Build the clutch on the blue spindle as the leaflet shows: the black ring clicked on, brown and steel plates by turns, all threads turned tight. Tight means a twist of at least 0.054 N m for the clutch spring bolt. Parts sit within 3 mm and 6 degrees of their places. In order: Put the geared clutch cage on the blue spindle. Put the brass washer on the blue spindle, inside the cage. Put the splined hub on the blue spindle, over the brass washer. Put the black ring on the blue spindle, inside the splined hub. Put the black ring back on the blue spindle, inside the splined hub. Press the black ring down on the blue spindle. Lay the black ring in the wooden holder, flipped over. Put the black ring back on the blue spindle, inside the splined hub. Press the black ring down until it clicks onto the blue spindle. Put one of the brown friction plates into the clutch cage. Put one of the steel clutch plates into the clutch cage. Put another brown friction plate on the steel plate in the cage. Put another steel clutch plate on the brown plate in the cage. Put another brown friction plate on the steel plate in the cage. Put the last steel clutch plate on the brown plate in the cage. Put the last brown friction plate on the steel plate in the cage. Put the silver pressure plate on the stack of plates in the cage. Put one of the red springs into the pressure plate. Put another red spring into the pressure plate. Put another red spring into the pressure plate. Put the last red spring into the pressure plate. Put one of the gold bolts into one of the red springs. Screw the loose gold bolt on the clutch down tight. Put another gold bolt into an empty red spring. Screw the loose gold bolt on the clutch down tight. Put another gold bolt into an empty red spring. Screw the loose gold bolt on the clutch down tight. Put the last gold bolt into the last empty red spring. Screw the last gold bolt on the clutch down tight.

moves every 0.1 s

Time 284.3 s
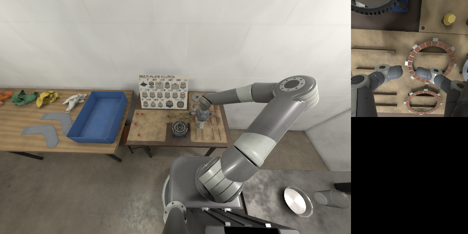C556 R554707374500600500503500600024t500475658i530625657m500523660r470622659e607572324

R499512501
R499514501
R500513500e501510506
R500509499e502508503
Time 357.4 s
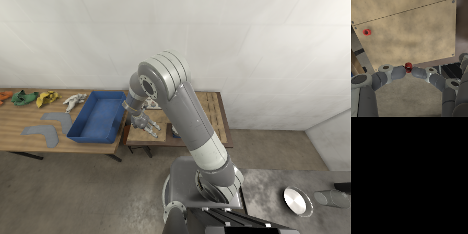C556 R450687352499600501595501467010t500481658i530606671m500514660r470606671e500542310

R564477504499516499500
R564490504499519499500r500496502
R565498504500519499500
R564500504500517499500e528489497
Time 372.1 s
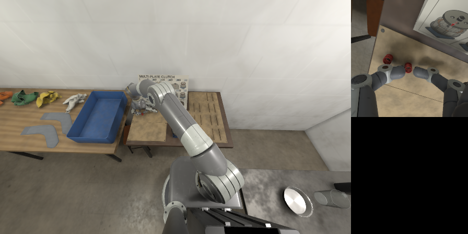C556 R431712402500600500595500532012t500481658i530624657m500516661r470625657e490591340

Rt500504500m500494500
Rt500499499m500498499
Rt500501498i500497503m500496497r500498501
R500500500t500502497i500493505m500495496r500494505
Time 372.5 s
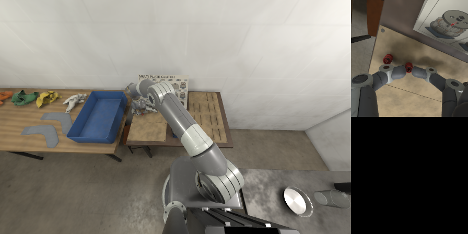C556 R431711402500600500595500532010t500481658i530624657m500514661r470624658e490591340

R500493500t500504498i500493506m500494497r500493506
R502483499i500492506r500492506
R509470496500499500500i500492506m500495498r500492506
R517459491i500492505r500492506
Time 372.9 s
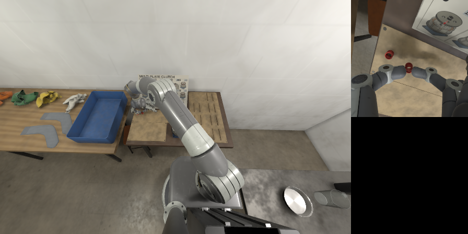C556 R433704401500600501595500532009t500481658i530614665m500514661r470615665e492584339

R528452485500497500500i500492505r500492505e525447490
R538452479499496499500i500492505m500494497r500492505
R548459475499495499500
R553470472499493499500i500494504r500493504
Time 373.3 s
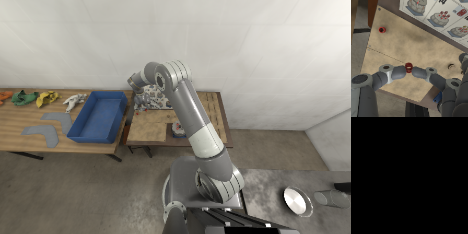C556 R449685392499600501593500537009t500482658i530605671m500514661r470606671e504559332

R555484471499492499500i500495503
R555494471499491499500
R554499471499490500500
R555500471499490500500
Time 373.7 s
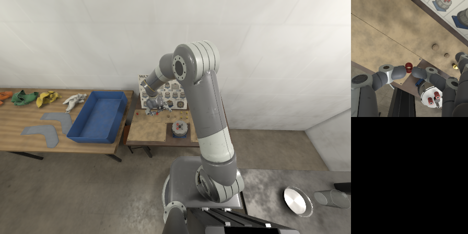C556 R473680379499600501587500550009t500482658i530601673m500514661r470601674e519543324

R555500471499490499500e532479485
R554500471499491499500
R554500472499492499500
R553500472499493499500
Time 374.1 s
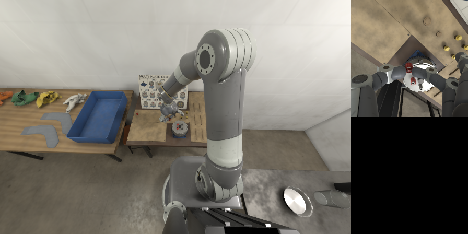C556 R497681367499600501579500562009t500482658i530601674m500514661r470601674e533534316

R549500474499494499500
R542500478499496500500
R531502484499497500500
R520504489
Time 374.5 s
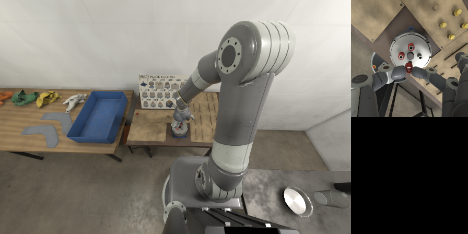C556 R515681357499600501574500567009t500482658i530601674m500514661r470601674e541529309

R510507494500499499500
R503509498
R501507500499500499500
hold
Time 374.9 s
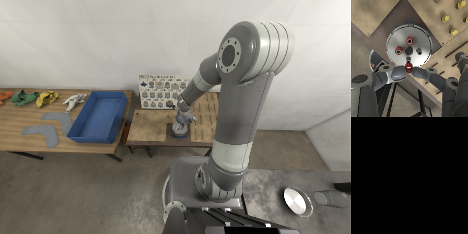C556 R518684355500600500573500568009t500482658i530601674m500514661r470601674e541530310

R500500500
hold
R499501500
R499505500
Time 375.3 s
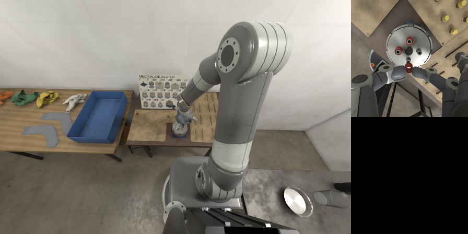C556 R518684355500600500573500568009t500482658i530601674m500514661r470601674e541530310

R498510500
R499513500
R500513500
R500509501
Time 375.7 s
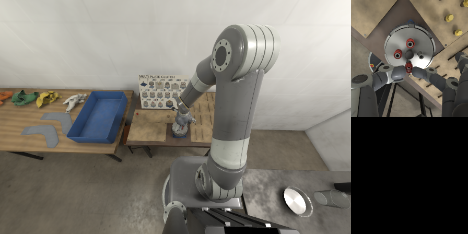C556 R517689355500600500573500568009t500482658i530601674m500514661r470601674e539533315

R500506500
R500504500
R500502500
R500501500
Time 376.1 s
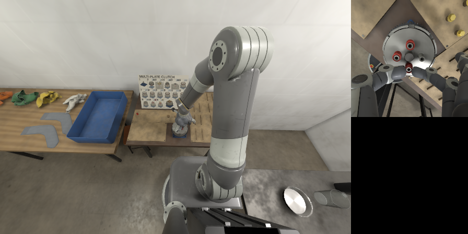C556 R517691355500600500573500568009t500482658i530601674m500514661r470601674e539534316

hold
hold
R500499500t500502499m500495498
Rt500501499m500498499
R500498500t500499500m500501500
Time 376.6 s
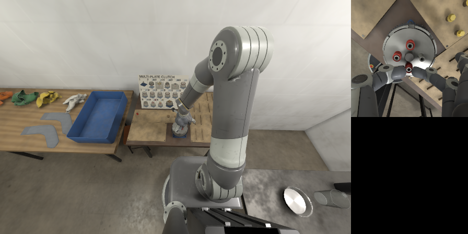C556 R517691355500600500573500568010t500481658i530601674m500514661r470601674e539534316

R500497500t500498500m500503500
R500493500t500496500m500504500
R499489500t500497500i500510494m500505500r500510494
R494488503500501500500t500499500i500516490m500503500r500516490
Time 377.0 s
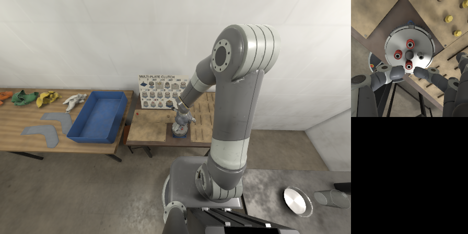C556 R517688356500600500573500568017t500478658i530605671m500518661r470605671e539533314

R486490506500503500500i500518488r500516489
R472494513500506500500i500513490r500514490
R460498519500510500500i500509493m500500499r500509493e483509512
R449500525500513500500i500506495r500506495
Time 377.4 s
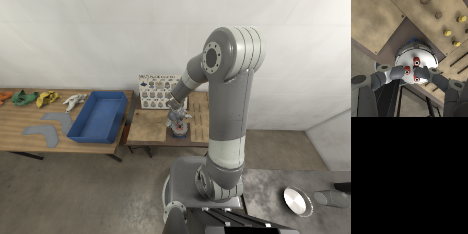C556 R503685362500600500581500558017t500479658i530622659m500519660r470623659e535534315

R443500527500516500500r500502498
R441500527500520500500r500503497
R441500528501523501500r500504496
R441500528501524501500
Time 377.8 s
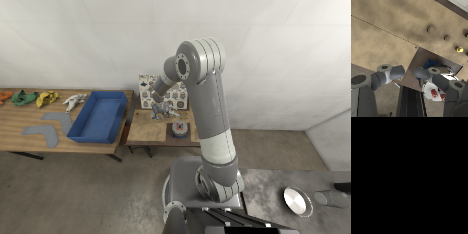C556 R477685375500600500596500530017t500479658i530624657m500519660r470621660e519542322

R441500528501525500500r500505496
R441500528501526500500e464528511
R441500527501525501500r500503497
R442502528501523501500
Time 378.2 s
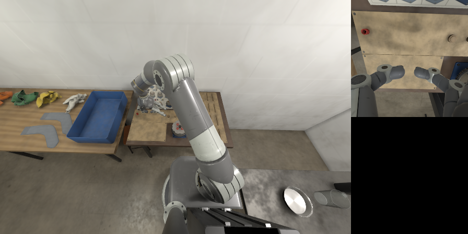C556 R450685387501600500600499491017t500479658i530624657m500519660r470625657e503555327

R442505528501520501500
R447514526501515501500
R453522523501511501500
R461529520501509501500
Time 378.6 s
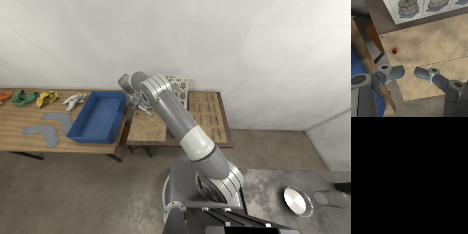C556 R427693398501600499595499468017t500479658i530624657m500519660r470625657e487576332

R469535516501507501500
R480532511501504501500
R492522506
R499510503
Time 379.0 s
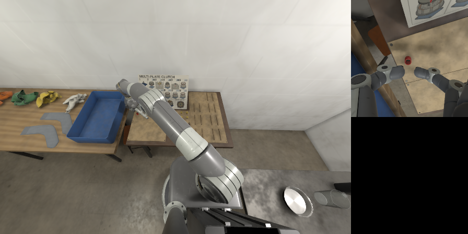C556 R420705401501600499593499463017t500479658i530624657m500519660r470625657e480596334

R501503501
R501501501501500501500
hold
hold
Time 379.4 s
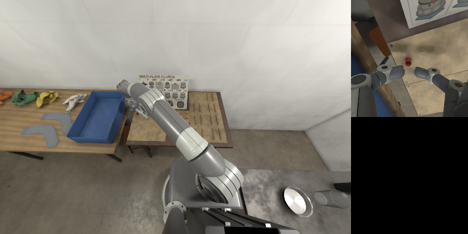C556 R420705402500600500593500463017t500479658i530624657m500519660r470625657e481596335

R500500500
R500505501
R500510501
R500513501
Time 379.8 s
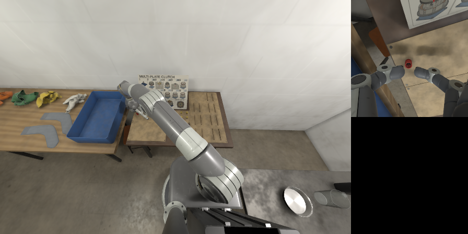C556 R420708402500600500593500463017t500479658i530624657m500519660r470625657e480598335

R500512500
R500508500
R500505500
hold
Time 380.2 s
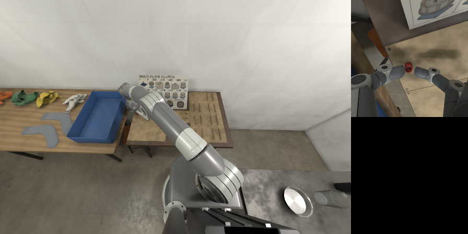C556 R420712402500600500593500463017t500479658i530624657m500519660r470625657e480601335

hold
hold
Rt500505500m500495500
hold
Rt500505500
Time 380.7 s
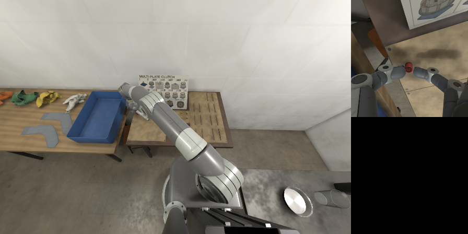C556 R420712402500600500593500463011t500482658i530624657m500516660r470625657e480601335

Rt500504500m500495500
R501500500t500500499m500498499r500499501
Rt500501498i500494505m500495497r500494505
R501496500i500493506r500493506
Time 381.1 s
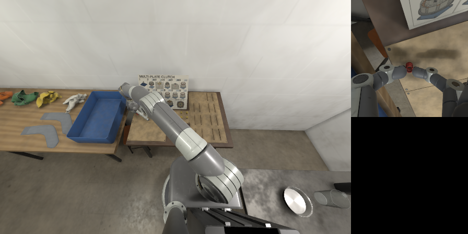C556 R420712402500600500593500463010t500482658i530623658m500515660r470623658e480601335

R501489500t500503498i500492506m500494497r500492506
R505477498t500504498i500492506r500492506
R514464494500501500500i500492506m500495498r500492506e511458497
R525456490500503500500i500492505r500492505e517445495
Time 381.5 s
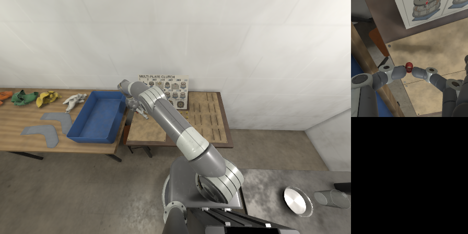C556 R423702401500600501593501462010t500482658i530613666m500515660r470614666e483590334

R536456486499503500500i500492505r500492505
R542459483499504499500i500492505r500492505
R550465480499505499500i500493504r500493504
R557473477499507499500i500494503r500494504
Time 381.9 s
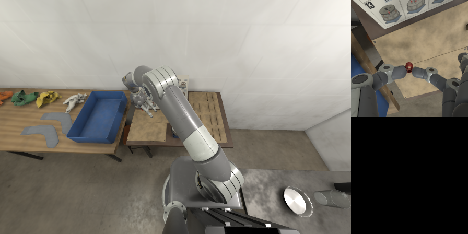C556 R441684394499600501590501457009t500482658i530604672m500515660r470604672e494563328

R561485477499508499500
R560495477499509499500
R560500477499511499500e529471487
R560500476499511499500
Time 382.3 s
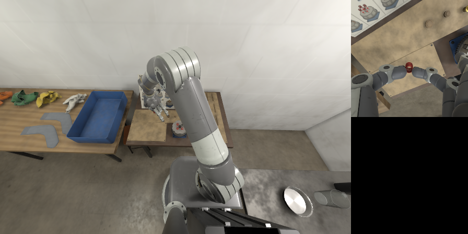C556 R468680384500600501583501444009t500482658i530600673m500515660r470601674e508546320

R560499476499510500500
R560500476499510500500
R560500477499509499500
R559500478499507499500
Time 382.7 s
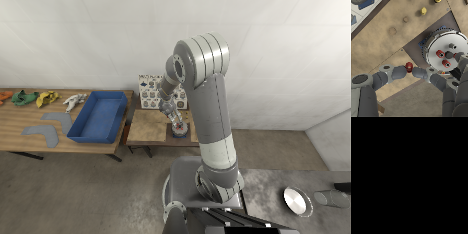C556 R494680373499600501574501432009t500482658i530600673m500515660r470600674e519536313

R555500479499505499500
R549500481499504499500
R536502486499503499500
R523504491500502499500
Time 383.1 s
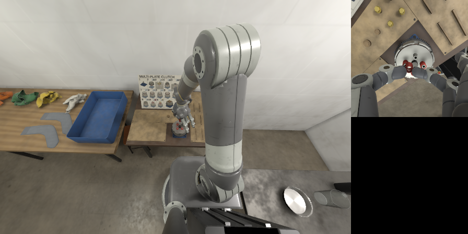C556 R515681365499600500569501428009t500482658i530600673m500515660r470600674e528531309

R511508496
R504509499
R501506499
hold
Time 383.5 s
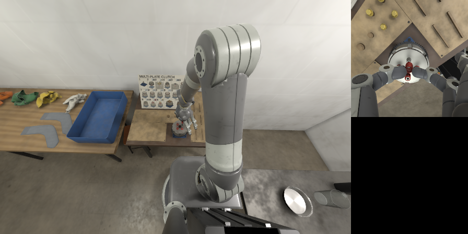C556 R518684363500600500568500427009t500482658i530600673m500515660r470600674e529532310

R500500500
hold
R500501501
R499506500500501500500
